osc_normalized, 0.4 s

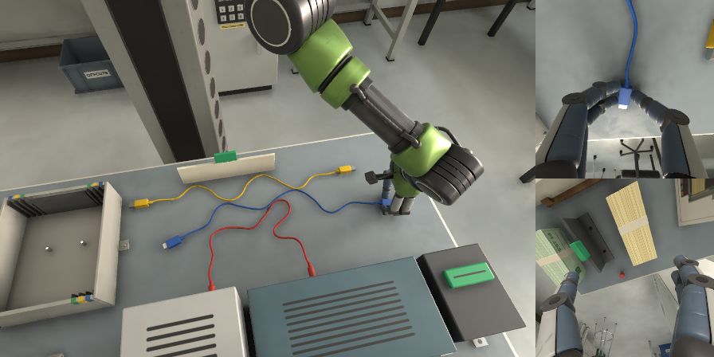R 568 -471 987, 0 0 -100, 100 0 0, 126, tips 0 -75 146, 12 74 147, -12 74 147. L 259 598 837, 0 0 -100, -100 -9 0, 14, tips 0 17 145, 12 -14 147, -12 -16 146. Base. Camera 605 346 1456, -53 -4 -85, -7 100 0

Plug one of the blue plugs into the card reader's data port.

[0.001, 0.002, 0.000, 0.000, 0.000, 0.000, -1.00, 0.000, 0.000, 0.000, 0.000, 0.000, 0.000, 0.000, 0.000, 0.000, 0.050, 0.033, 0.179, -0.006, -0.011, -0.395, 0.99, 0.000, -0.054, -0.030, 0.000, 0.049, -0.022, 0.000, 0.050, -0.018, 0.000, 0.000, 0.000]
